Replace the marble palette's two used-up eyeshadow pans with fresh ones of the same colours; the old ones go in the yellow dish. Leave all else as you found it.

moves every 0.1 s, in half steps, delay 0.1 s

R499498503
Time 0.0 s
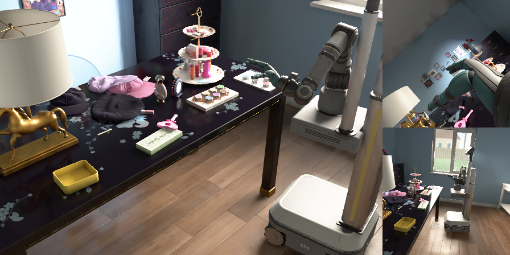C531 R561668630403483486490474596081t513490603i518589604m503590605e654647663

Rm500499500
Ri498500500m500484499
Ri496500500m500463488
Ri496500500m501452468
Ri497500500m502463463
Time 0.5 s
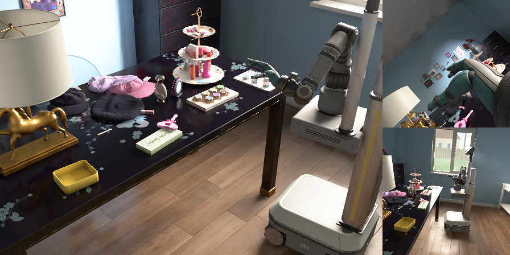C531 R561668630403483486490474596074t513490603i515589604m503563600e654647663

Rm502483472
hold
Rm500498494
Rm500500495
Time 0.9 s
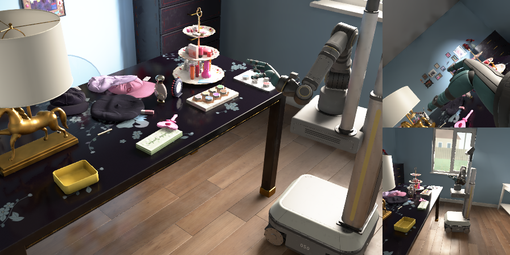C531 R561668630403483486490474596061t513490603i513589604m505537566e654647663

R495506515500500496500t500506501i500495501
R488516532498500489500t500511501i500489501m500500498
R478530561499500482500t500512501i500488501
R467540586497500474500t500513500i500487500
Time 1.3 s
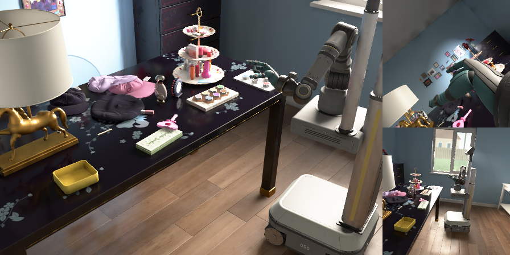C531 R560670633402486486490475596049t513497604i513581605m505537562e654647664

R458550603497500467500t500512500i500487500
R454554612498500464500t500508500i500493500
R455558614497498463500t500513499i500488499m500500499
R454558617497498463500t500502500i500498500m500500501
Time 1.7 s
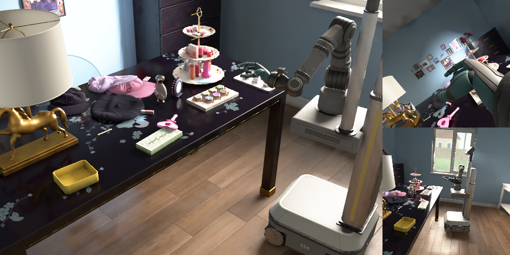C531 R554677647401500486486478596031t513509605i513568605m505536562e654644672

R454558617497500463500i500499500m500500501
R454558617497500463500t501513498i501487498m500500499
R454558617497500463500t500501500i499500500m500501500
R454558617497500463500
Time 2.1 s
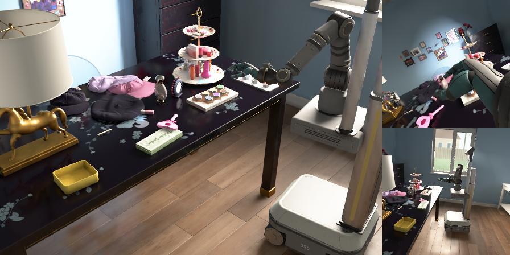C531 R546689668404524485481483597018t513518604i514559605m505536562e654642680

R454558617497500463500m500500501
R452558618497500463500
R451558616497498463500e466510494
R451558616499498462500i500501500
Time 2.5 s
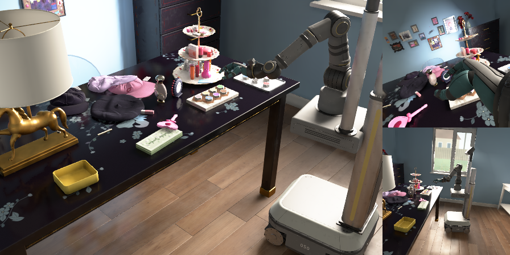C531 R538700687411543484478489597024t513514604i512564605m505537563e651642683

R453558615500498463500
R453558615498500464500
R452562609497500467500
R449566599498500469500
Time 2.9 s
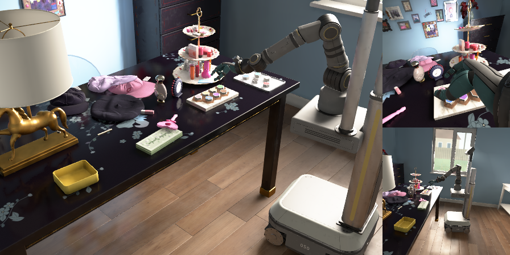C531 R530711706423561483475495597025t513514604i512565605m505537563e643645680

R451566572498498476500
R459562545498498485500
R474546519
R487526505501500497500
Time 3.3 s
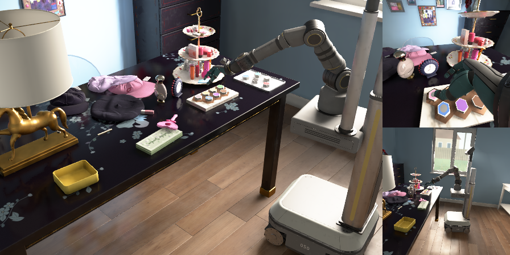C531 R523721717431570482475500597025t513514604i512565605m505537563e630651682

hold
hold
R501498502
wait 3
R501498502
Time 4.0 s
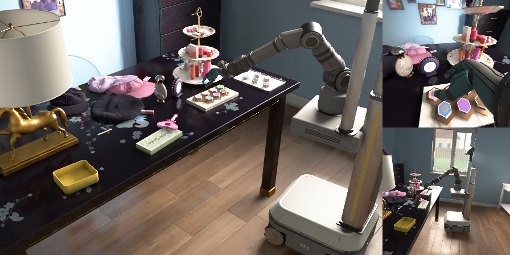C531 R521724718432571482475500597025t513514604i512565605m505537563e627653682

R502496503
hold
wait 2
E501503
E510520
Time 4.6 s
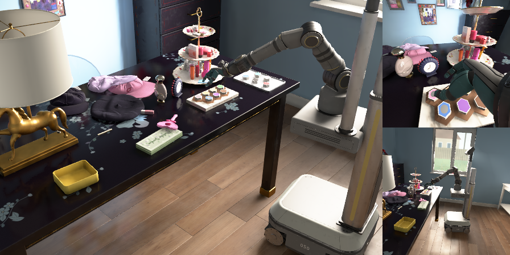C531 R522724718432571482475500597025t513514604i512565605m505537563e627653682

E523546
E534568
E536572
E526554
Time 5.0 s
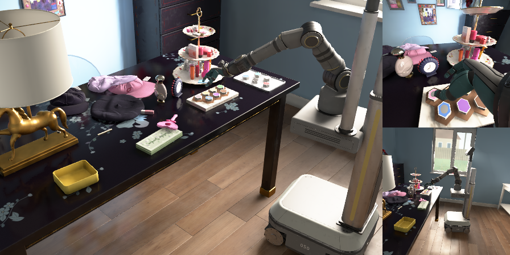C531 R522724718432571482475500597025t513514604i512565605m505537563e627653682

hold
hold
hold
hold
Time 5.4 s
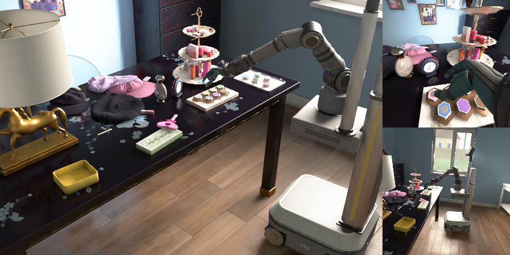C531 R522724718432571482475500597025t513514604i512565605m505537563e627653682

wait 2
R499522503
R497544503e473536451
R489564500e458564424
R479568495e453582415
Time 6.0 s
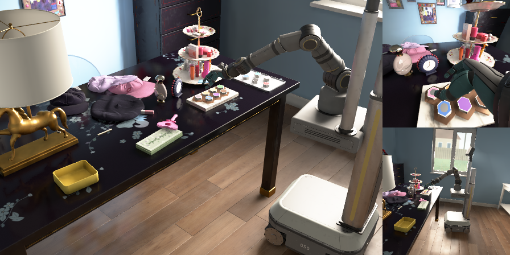C531 R521728718432571482475500597025t513514604i512565605m505537563e625655680

R472558494
R469546492
R472534494
R474526495
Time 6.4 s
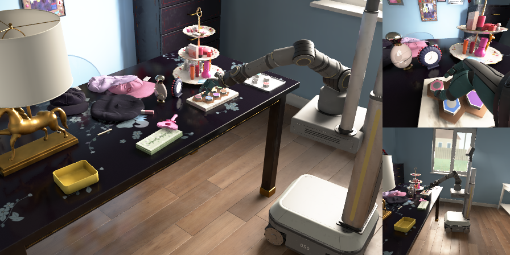C531 R517738717432571482474500597025t513514604i512565605m505537563e618667669

R484516498
R491508499
hold
R500500500
